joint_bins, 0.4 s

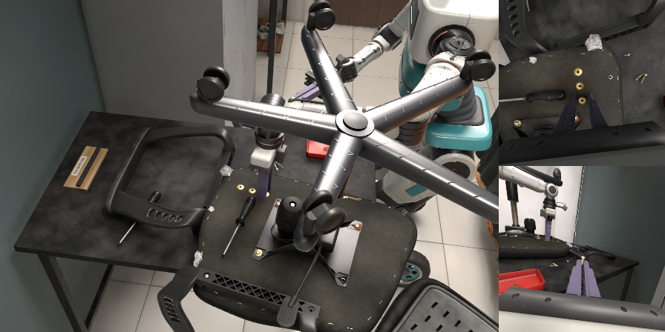R joints 21 16 -64 101 -36 -12 -119, 453 168 828, 58 81 0, 81 -58 0, 4. L joints 94 71 -96 72 88 -87 -7, 471 561 837, 1 6 -100, -13 -99 -7, 26. Torso joints 274. Base. Camera 338 1448 1845, 13 -69 -72, -98 -21 2

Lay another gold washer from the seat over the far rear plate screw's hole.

128 128 128 128 128 128 128 0 128 128 128 127 128 128 127 25 128 128 128 128
